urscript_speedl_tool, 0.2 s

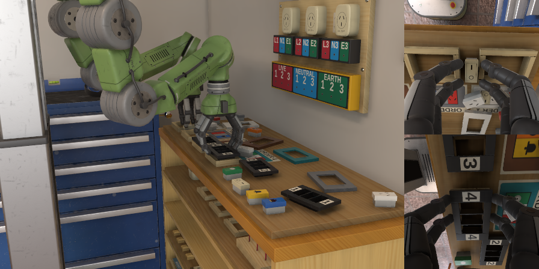R 40 342 1187, 1 100 0, 95 0 30, 59, tips 18 -38 146, 18 37 146, -18 38 146, -18 -38 146. L -50 339 1488, 0 100 0, -30 0 96, 27, tips 18 22 147, 18 -21 147, -18 -21 147, -18 21 147. Base. Camera 391, -1 25 97, 100 2 0

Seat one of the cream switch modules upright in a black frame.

speedl(in_tool([-0.002, -0.002, 0.026, 0.00, 0.00, 0.00]), a=5) # right
rq_move(165) # right
set_thumb([0.000, -0.023, 0.007]) # right
set_index([0.000, 0.036, 0.010]) # right
set_middle([0.000, 0.036, 0.010]) # right
set_ring([0.000, -0.035, 0.010]) # right
speedl(in_tool([0.000, -0.003, 0.030, 0.00, 0.00, 0.00]), a=5) # left
rq_move(214) # left
set_thumb([0.000, -0.024, 0.000]) # left
set_index([0.000, 0.022, 0.000]) # left
set_middle([0.000, 0.022, 0.000]) # left
set_ring([0.000, -0.023, -0.002]) # left
set_base([0.000, 0.000, 0.00])
